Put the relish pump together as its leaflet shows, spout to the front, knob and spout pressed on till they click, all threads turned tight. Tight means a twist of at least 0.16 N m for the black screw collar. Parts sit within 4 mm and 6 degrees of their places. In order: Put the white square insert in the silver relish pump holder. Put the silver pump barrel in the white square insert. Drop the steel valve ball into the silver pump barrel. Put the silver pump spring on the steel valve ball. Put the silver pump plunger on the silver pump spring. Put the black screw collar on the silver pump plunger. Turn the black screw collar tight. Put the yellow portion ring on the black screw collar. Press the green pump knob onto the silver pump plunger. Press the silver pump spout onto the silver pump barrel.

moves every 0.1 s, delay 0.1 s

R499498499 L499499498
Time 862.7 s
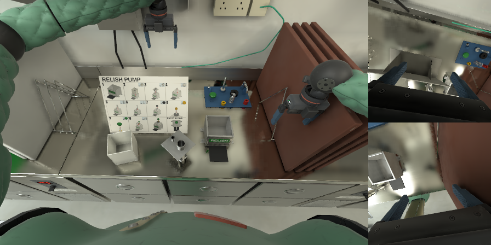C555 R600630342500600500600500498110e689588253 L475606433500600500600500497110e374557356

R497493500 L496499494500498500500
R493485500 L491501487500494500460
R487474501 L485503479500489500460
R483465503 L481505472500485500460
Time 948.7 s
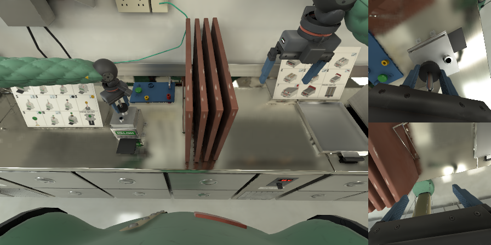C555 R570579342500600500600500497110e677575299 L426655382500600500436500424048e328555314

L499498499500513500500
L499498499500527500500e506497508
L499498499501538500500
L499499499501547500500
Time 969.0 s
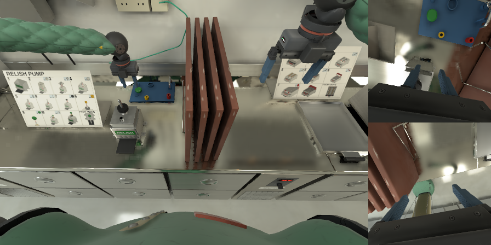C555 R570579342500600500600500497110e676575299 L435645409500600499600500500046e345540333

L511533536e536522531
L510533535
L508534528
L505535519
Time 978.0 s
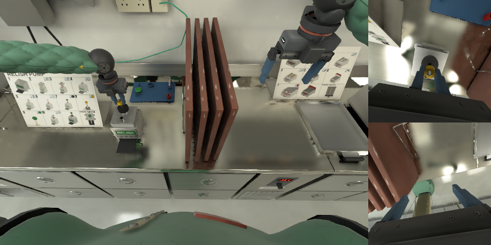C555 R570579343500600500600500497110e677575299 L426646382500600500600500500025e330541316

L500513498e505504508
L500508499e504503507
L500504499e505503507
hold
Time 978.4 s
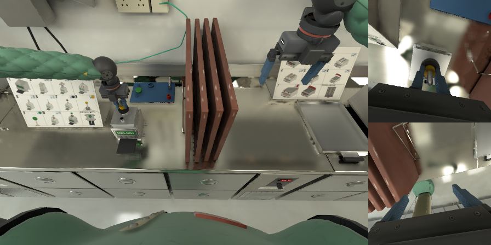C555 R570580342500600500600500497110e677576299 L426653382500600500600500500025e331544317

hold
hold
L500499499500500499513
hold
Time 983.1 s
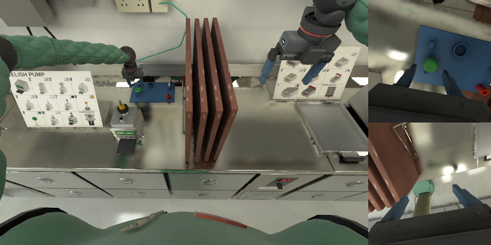C555 R570580342500600500600500497110e676575298 L427681446500600500600500499064e368564351

L499515499
L499507498
hold
L499498499
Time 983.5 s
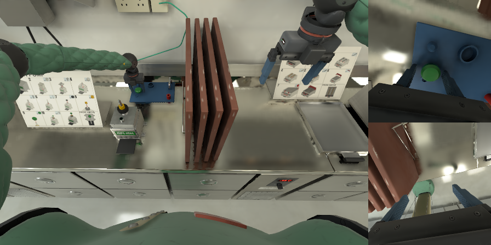C555 R570580342500600500600500497110e676575298 L427690446500600500600500499064e371569351

L499498499501500500460
L499499499500500500460
L499499499500500500460
L500498499500500500460
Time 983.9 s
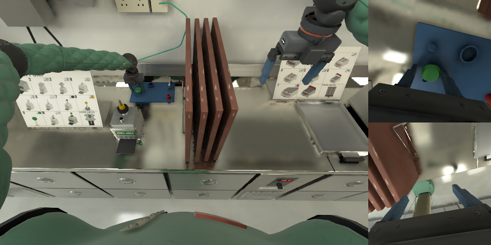C555 R570580342500600500600500497110e676575298 L427690446500600500600500499050e371569351

L500498499500500500490
L499498499500500500490
L499499499500500500490
hold
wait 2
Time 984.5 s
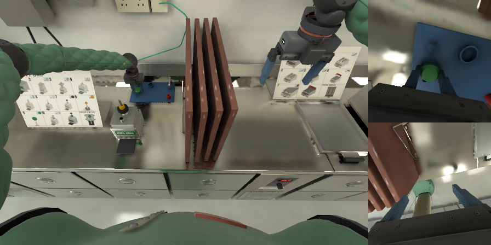C555 R570580342500600500600500497110e676575298 L427690446500600500600500499042e371569351

hold
L499487498
L499474496e499488500
L499463488e492482498
L500458478e485479493
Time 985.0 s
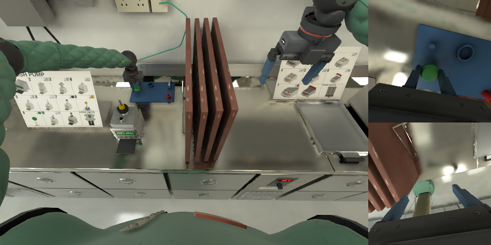C555 R570580342500600500600500497110e676575298 L427684446500600500600500499042e369565350

L498458468e478478486
L498460461e477477484
L498463457e476478482
Re496506506 L499464456e477482482
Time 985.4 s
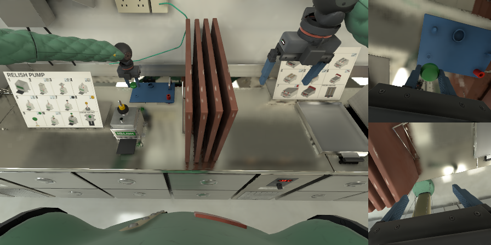C555 R570581342500600500600500497110e677576298 L426668434500600501600500499042e357554343

L500464457e479483481
L499463458
R500499499 L499463457
L500461456
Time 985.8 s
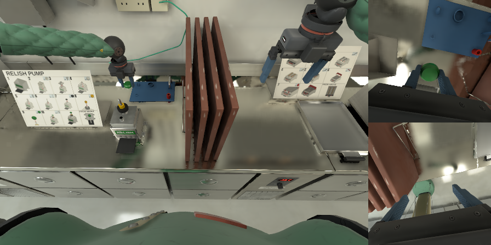C555 R570578342500600500600500497110e676575299 L426650416500600501600500499042e344542333

L500463455e481486478
L499465455e482488478
L499469456e484490479
L499476459e486494481
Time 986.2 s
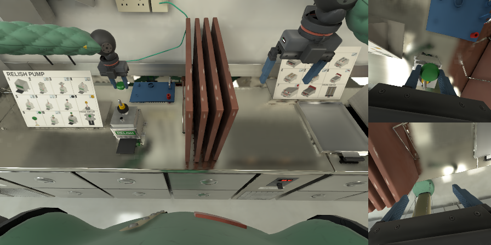C555 R571580342500600500600500497110e677575299 L426634395500600501600500499042e332536317

L500489467e491499488
L500503476e497503496
L500513486
L500515494
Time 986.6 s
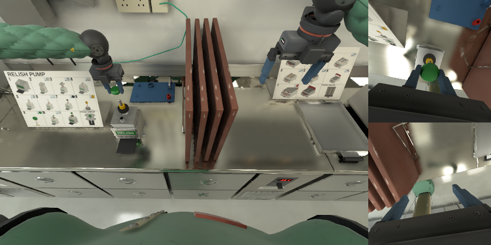C555 R571579343500600500600500497110e677575300 L426630383500600500600500499042e328535313

L500510498
hold
hold
hold
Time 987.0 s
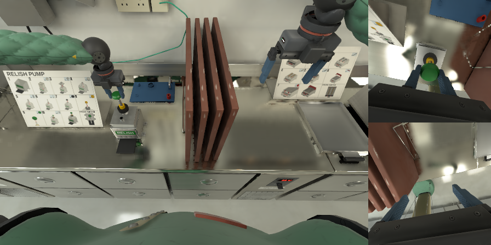C555 R571579343500600500600500497110e677575299 L426635382500600500600500499042e328537313

hold
hold
L501499500
hold
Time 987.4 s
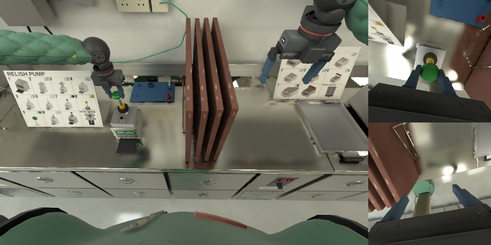C555 R571579343500600500600500497110e677575299 L426635382500600500600500499042e328537313

L501499499
hold
hold
hold
hold
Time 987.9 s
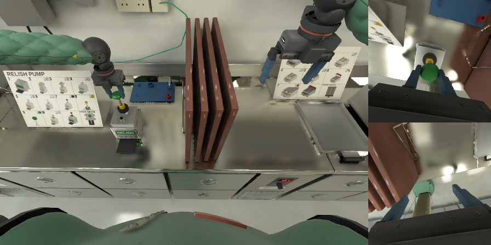C555 R571579342500600500600500497110e677575299 L426635382500600500600500499042e328537313

hold
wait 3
L500503499
L500508498
L500509498
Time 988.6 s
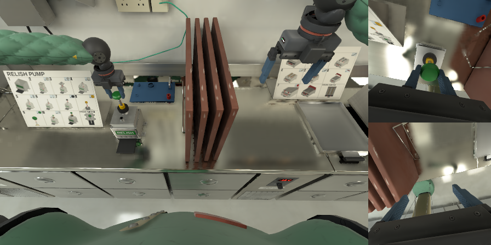C555 R571579343500600500600500497110e677575299 L426636382500600500600500499042e329537313

L500508499
L500504499
hold
hold
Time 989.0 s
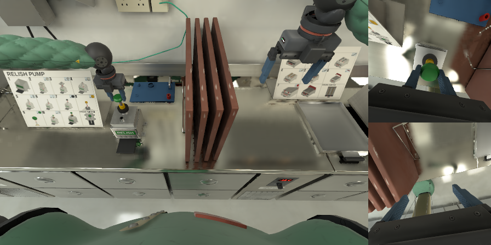C555 R571579343500600500600500497110e677575299 L426639382500600500600500499042e329539314

hold
L500502499
L500506499
L500508499
L500509498
